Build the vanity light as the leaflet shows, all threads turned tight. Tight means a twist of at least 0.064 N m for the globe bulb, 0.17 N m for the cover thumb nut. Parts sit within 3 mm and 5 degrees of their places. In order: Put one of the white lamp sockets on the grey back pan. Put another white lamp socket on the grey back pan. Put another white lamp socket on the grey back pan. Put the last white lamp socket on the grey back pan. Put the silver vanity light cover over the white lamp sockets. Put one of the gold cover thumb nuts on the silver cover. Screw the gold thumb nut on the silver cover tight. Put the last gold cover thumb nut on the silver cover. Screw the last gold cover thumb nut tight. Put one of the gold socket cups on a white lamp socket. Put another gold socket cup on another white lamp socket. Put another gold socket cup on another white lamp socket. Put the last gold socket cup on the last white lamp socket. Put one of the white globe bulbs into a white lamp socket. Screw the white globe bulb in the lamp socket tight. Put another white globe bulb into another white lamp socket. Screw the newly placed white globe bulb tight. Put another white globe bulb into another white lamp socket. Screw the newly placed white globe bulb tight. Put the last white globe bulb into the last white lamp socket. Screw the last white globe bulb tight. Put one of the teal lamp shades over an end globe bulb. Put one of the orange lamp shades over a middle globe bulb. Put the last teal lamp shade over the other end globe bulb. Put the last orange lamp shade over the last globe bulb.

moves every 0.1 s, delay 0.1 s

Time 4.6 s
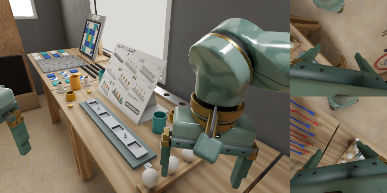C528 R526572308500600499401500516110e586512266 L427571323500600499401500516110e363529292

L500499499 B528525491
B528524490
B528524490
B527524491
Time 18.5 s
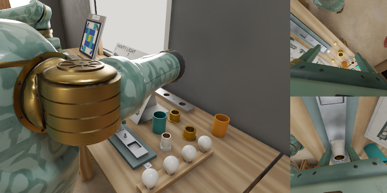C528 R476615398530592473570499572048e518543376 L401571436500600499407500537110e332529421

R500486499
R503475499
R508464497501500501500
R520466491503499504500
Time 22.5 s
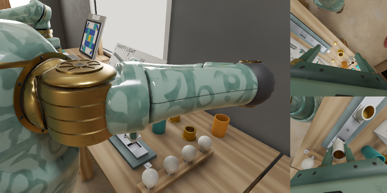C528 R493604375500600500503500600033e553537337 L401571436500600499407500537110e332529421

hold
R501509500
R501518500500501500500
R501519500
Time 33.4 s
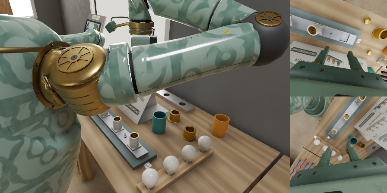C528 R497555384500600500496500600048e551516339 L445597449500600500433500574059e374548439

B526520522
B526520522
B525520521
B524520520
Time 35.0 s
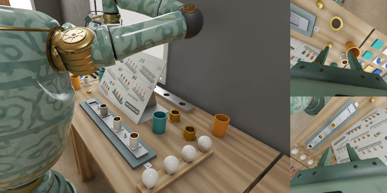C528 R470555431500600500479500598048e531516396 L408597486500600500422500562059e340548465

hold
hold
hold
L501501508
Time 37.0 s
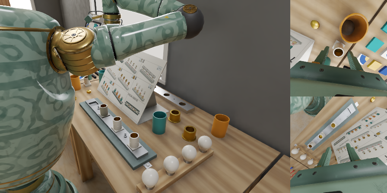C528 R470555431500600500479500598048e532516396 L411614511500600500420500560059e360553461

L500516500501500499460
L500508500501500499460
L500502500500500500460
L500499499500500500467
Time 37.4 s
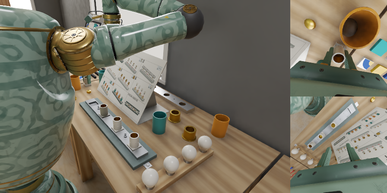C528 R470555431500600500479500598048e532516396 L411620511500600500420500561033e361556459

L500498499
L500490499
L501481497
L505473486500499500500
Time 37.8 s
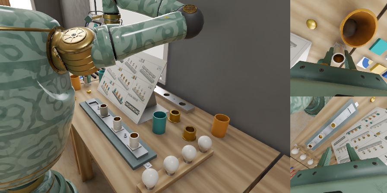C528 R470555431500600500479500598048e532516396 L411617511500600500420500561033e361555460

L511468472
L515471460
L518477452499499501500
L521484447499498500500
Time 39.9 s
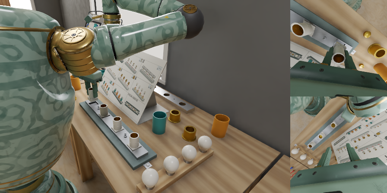C528 R470555430500600500479500598048e532516396 L438609446500600500417500556033e367553458

L500514499
L500512500
L500507500
hold
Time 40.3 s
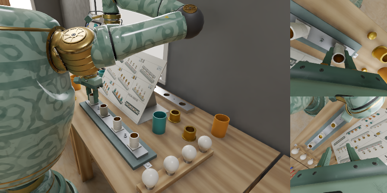C528 R470555430500600500479500598048e532516396 L438616446500600500417500556033e367559456

hold
L499501499500500500515
hold
hold
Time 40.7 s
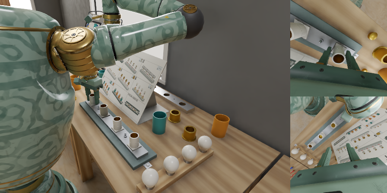C528 R470555430500600500479500598048e532516396 L438616446500600500417500556048e367559456

L500499500
L500494500
L500483500
L499468500
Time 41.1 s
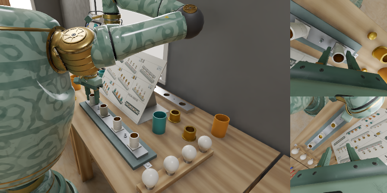C528 R470555431500600500479500598048e532516396 L438614446500600500417500556048e367559456

L498453500
L495442500
L490438501e492456510
L485438503e488456508
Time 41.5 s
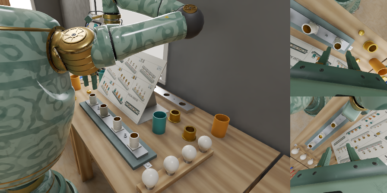C528 R470555430500600500479500598048e532516396 L437593447500600500417500556048e366544460

L481439504e484453506
L477441504e479455504
L475445504
L478456505
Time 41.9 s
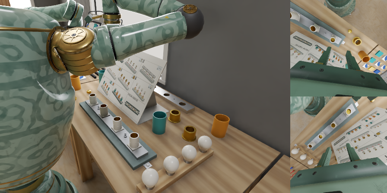C528 R470555430500600500479500598048e532516396 L428567449501600500417500556048e359525463

L483470504
L490483502
L496493500
L499498500500500500500
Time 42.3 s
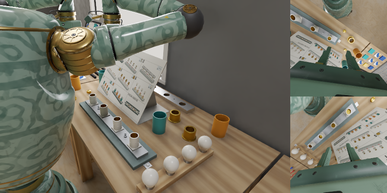C528 R470555431500600500479500598048e532516396 L422556450500600500417500556048e352514462

hold
hold
R500497499 L499498499e500493498
R500491499e500497501 L500492498e496473492
R499484498e499492501 L500483498e494456487
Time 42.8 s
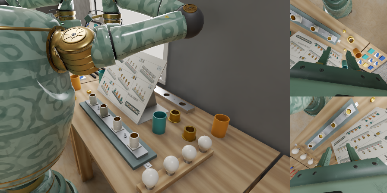C528 R470554431500600500479500598048e532516396 L422555450500600500417500556048e352512462

R499478498e498484499 L499476499501500500500e495451484
R500473499501500500500e498480499 L499473499e496453483
R500473500e498479498 L500473499e498459485
R500475500e498479498 L500474500e498464487
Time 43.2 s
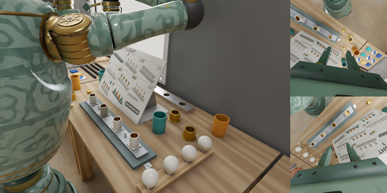C528 R470544430500600501479499598048e531510395 L422544449500600501417500556048e350492455

R500477500e498479498 L500477500e499469489
R500480500e498481499 L500480500e499473491
R500480500e498480499 L500480500e500473492
R500481500e498480498 L500481500e500474492
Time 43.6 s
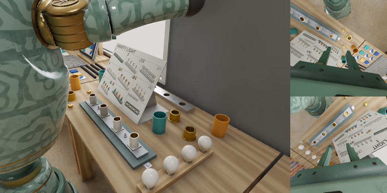C528 R470534430500600501479499598048e530501395 L422534450500600501417500556048e349478450

R500485500499500500500e499483499 L500486500e500478494
Re499490500 L500493501e500487497
Le500494498
L500500500499500500500
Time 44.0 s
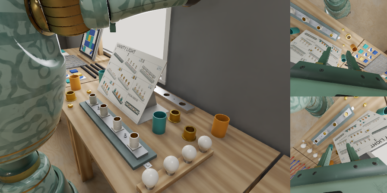C528 R470529430500600499479501598048e529494394 L422530450500600501417500556048e350469448

R500498500
hold
hold
B500500507
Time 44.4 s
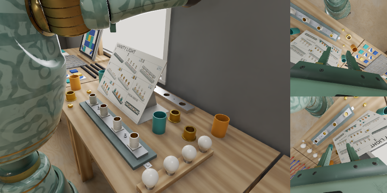C528 R470529430500600500479500598048e529494394 L422530450500600500417500556048e350468448

B499500522
B499499539
L498499500 B499499552
B498499559
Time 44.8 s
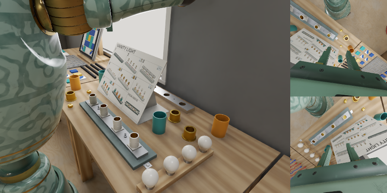C528 R464529436500600500471500596048e527494402 L415530451500600500413500549048e345468444

B498499559
B499499550
B499499536
B499499517
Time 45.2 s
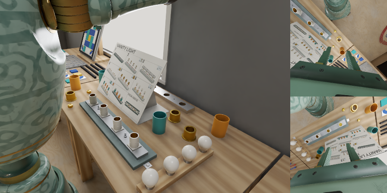C528 R451529445500600500456500590048e519494423 L399530453500600500406500534048e331468433

hold
hold
hold
hold
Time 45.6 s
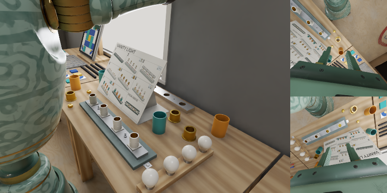C528 R450529446500600500454500589048e517494426 L399530452500600500406500533048e329468431

hold
hold
R509503504500505500527
R518506510500510500500
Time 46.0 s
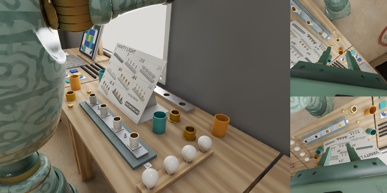C528 R450529446500600500455500589048e517494426 L398530452500600500406500533048e329468431

R530510518500517500500
R540514524500523500500
R547517527500527500500
R550518529500529500500
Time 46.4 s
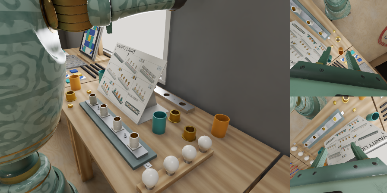C528 R464535455500600499482501598075e523498419 L398530452500600500406500533048e329468431

R551517529501529499500
R551518529501529499500
R550518530501530499500
R550518530500530499500
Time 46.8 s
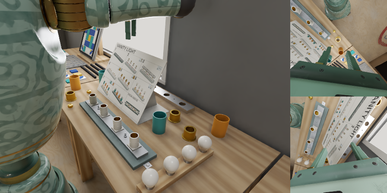C528 R486543468499600499526501597075e527502411 L398530452500600500406500533048e329468431

R549521529500531499500
R547526528501531499500
R542534525501530499500
R536542521501526499500
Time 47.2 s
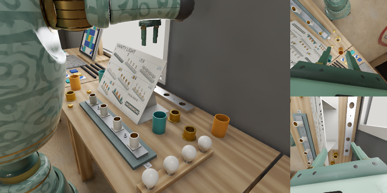C528 R507553481499600499567501575075e527505412 L398530452500600500406500533048e329468431

R528549517501515499500
R519555512501505499500
R510558507
R504559504
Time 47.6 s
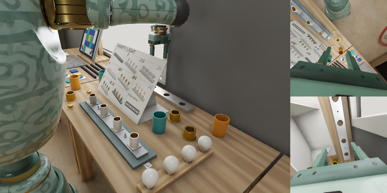C528 R518576488500600498580501560075e525510416 L398530452500600500406500533048e329468431

R501556501
R499551500e493515508
R498538500
R498523501
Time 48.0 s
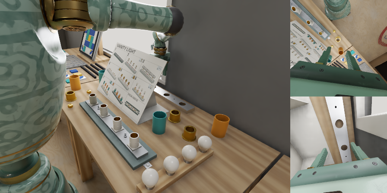C528 R518599488500600499580501560075e521518420 L398530452500600500406500533048e329468431

R499510500501500500500
hold
hold
hold
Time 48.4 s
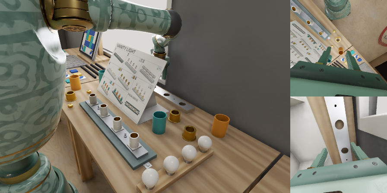C528 R518603488500600500580500560075e520520421 L398530452500600500406500533048e329468431

R500500500
Re499496503
R499500500e499491503
R499499500e499489504
Re498489506
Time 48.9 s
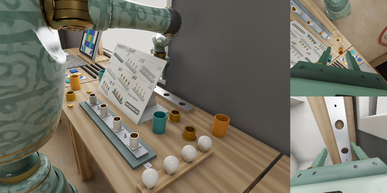C528 R518604488500600500580500561075e520519422 L398530452500600500406500533048e329468431

Re498489505
Re498489504
Re497488505
hold
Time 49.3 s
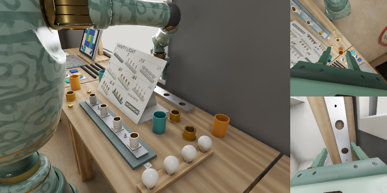C528 R518604488500600500580500560075e519514425 L398530452500600500406500533048e329468431

Re498495503
hold
hold
hold
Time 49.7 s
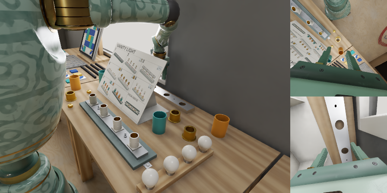C528 R518604488500600500580500560075e518511426 L398530452500600500406500533048e329468431

R500506500
R501513500500500500520
R502521502
R502524502501500500500
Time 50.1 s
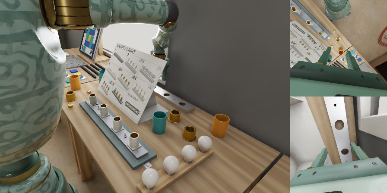C528 R518607488500600500580500560077e517513427 L398530452500600500406500533048e329468431

R502521501
R502514501
hold
R500501500
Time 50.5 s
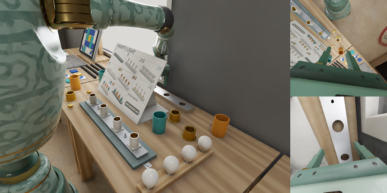C528 R519616489500600500580500560095e514519430 L398530452500600500406500533048e329468431

hold
hold
R499508500
R499517500
R500520500
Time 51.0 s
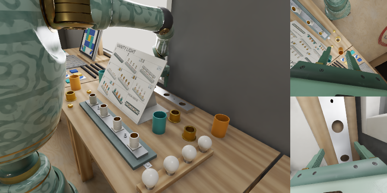C528 R519617489500600500580500560095e513520431 L398530452500600500406500533048e329468431

R500516500500500500460
R500509499500500500460
R500503499500500500460
R499500500500500500460
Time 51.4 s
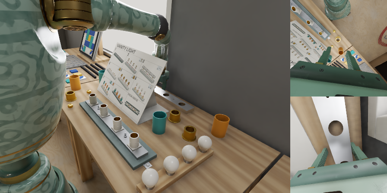C528 R519624489500600500580500560057e510525432 L398530452500600500406500533048e329468431

R499498500500500499490
R499491500500500499490
R501482500500500500490
R500471499
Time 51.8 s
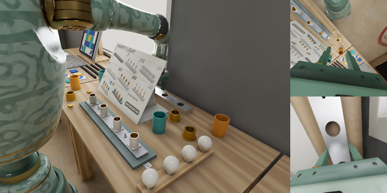C528 R519623490500600500580500560058e511524432 L399530453500600500406500533048e329468431

R499463499
R499465499
R500470499
R500473500
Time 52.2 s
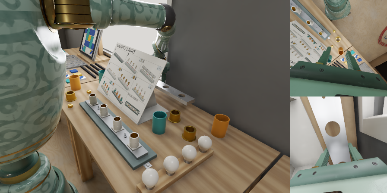C528 R519610489500600500580500560058e516515428 L398530452500600500406500533048e329468431

R499472500
R497462499
R496449498
R493442497
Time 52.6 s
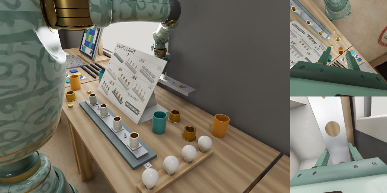C528 R519597489500600500580500560058e520509424 L399530453500600500406500533048e329468431

R490439496
R485439494
R480441493500500501500
R472445490500497501500
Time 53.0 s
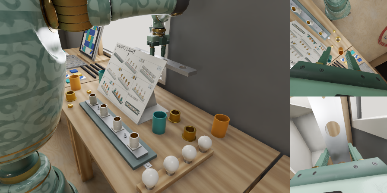C528 R515571488501600500580499560058e524501417 L399530452500600500406500533048e329468431

R464451487500494501500
R454462483500492501500
R447475480500491500500
R443488479500491500500
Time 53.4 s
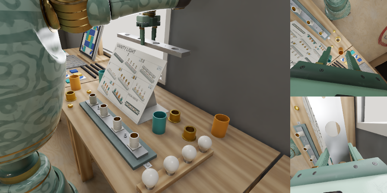C528 R500551482500600501575500566058e525496413 L398530452500600500406500533048e329468431

R441500478499492501500
R441510478499492501500e492495514
R443518479499491501500e489494518
R446526480500492501500
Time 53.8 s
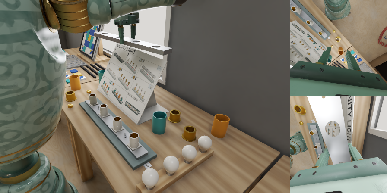C528 R476550472501600501567499575058e523494417 L398530452500600500406500533048e330468431

R450533481500493500500
R454539482499494500500
R459545484499495501500
R463549486500495501500
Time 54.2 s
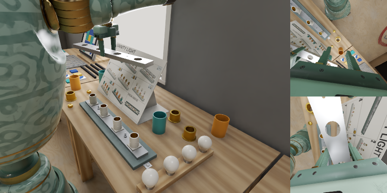C528 R455564464501600501559499581058e516495428 L398530452500600500406500533048e330468431

R467551487500495501500
R471550487499496501500
R475546489499497500500
R481535492500497500500
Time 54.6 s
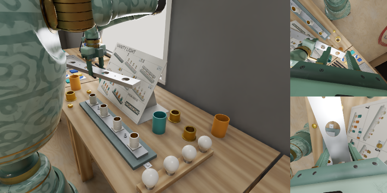C528 R441586459500600500554500584058e506505440 L398530452500600500406500533048e330468431

R487522494
R494510497
R498502498
hold
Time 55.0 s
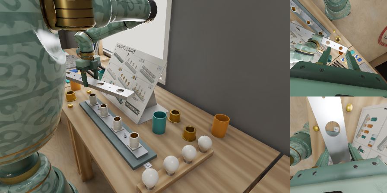C528 R435597456500600500552500585058e500511444 L398530452500600500406500533048e329468431

hold
hold
hold
B499501497
B494506486
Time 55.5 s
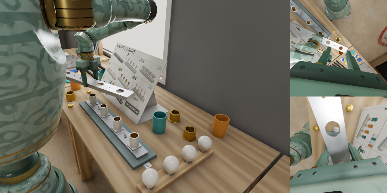C528 R435597456500600500552500585058e500511444 L398530452500600500406500533048e329469431

R500499499 B489512472
B483518457
B479523446
B476528437
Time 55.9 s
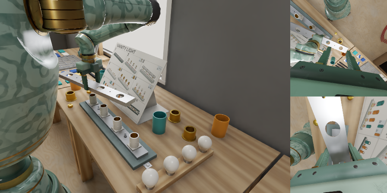C528 R439597446500600500560500580058e502511431 L403530446500600500409500542048e331469431

B473530431
B473531429
B473531429
B474529433
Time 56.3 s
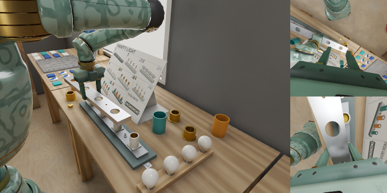C528 R444597422500600500576500566058e503511395 L408529430500600500420500560048e336469431

B477526440
B481522450
B485516462
B491510476
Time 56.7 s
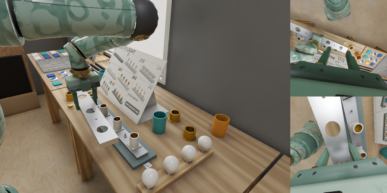C528 R444597403500600500586500552058e497511364 L410529416500600500432500573048e339468430

hold
hold
hold
hold
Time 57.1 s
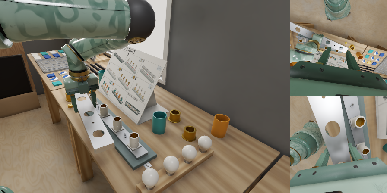C528 R445597400500600500587500549058e495511358 L411530415500600500434500575048e340468429

hold
R509499505500499500500
R522500512500497500500
R537501520500495500500
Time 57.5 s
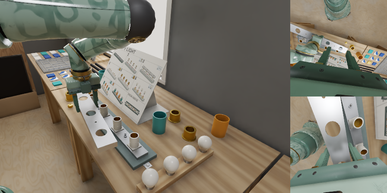C528 R447597402500600500586500551058e495511357 L411530414500600500434500575048e340469429

R548502526500494500500
R551502529501494500500
R548503528501494499500
R535507519501496499500
